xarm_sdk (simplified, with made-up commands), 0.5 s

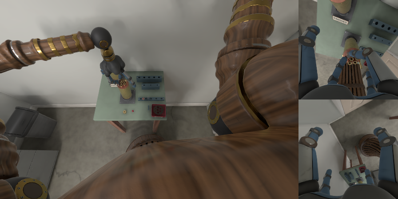R 108 -751 427, 0 0 -100, 0 100 0, 195, tips 0 -110 179, 109 0 179, 0 109 179, -109 0 179. L 564 0 232, 0 0 -100, 67 -74 -1, 17, tips 0 17 177, 117 0 176, 0 -19 179, -117 0 176. Base. Camera 93 -26 829, 39 -16 -91, -37 -93 0
right.set_servo_cartesian([107.9, -751.2, 427.0, 179.9, -0.1, 180.0])
right.set_gripper_position(850)
right.move_thumb(0.0, -109.6, 178.9)
right.move_index(109.4, 0.0, 179.0)
right.move_middle(0.0, 109.4, 179.0)
right.move_ring(-109.4, 0.0, 179.0)
left.set_servo_cartesian([563.7, 0.1, 232.0, -179.7, 0.0, 42.4])
left.set_gripper_position(73)
left.move_thumb(0.0, 17.4, 177.3)
left.move_index(117.0, 0.0, 175.7)
left.move_middle(0.2, -19.0, 178.8)
left.move_ring(-116.8, -0.1, 176.2)
base.move(0.0, 0.0, 0.0)

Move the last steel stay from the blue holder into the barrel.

right.set_servo_cartesian([107.9, -751.1, 427.2, 179.9, 0.0, 180.0])
left.set_servo_cartesian([563.6, 0.4, 231.1, -179.8, 0.1, 42.5])
left.set_gripper_position(45)
left.move_thumb(0.0, 15.5, 179.4)
left.move_index(146.0, 0.0, 157.7)
left.move_middle(0.2, -13.8, 178.9)
left.move_ring(-145.8, -0.1, 157.3)
base.move(0.0, 0.1, 0.0)
